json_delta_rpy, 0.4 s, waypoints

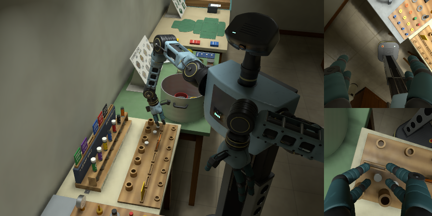R 15 -556 75, -25 15 -96, 51 86 0, 30, tips 19 -23 131, 19 23 131, -19 23 131, -19 -23 131. L 350 216 526, 0 0 -100, 0 -100 0, 112, tips 19 66 131, 19 -66 131, -19 -66 131, -19 66 131. Base. Camera 853 563 1189, -49 -64 -59, -81 59 2

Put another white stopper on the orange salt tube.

{"right": {"position": {"x": 0.0, "y": -1.0, "z": -30.3}, "rotation": {"roll": -0.1, "pitch": 0.0, "yaw": 0.0}, "thumb": {"thumb_x": 0.0, "thumb_y": -0.1, "thumb_z": 0.0}, "index": {"index_x": 0.0, "index_y": 0.1, "index_z": -0.1}, "middle": {"middle_x": 0.0, "middle_y": 0.1, "middle_z": -0.1}, "ring": {"ring_x": 0.0, "ring_y": -0.4, "ring_z": -0.1}}, "left": {"position": {"x": -0.1, "y": 0.0, "z": 0.0}, "rotation": {"roll": 0.0, "pitch": -0.1, "yaw": 0.0}}, "base": {"forward": -0.1, "left": -0.1, "turn_left": 0.0}}
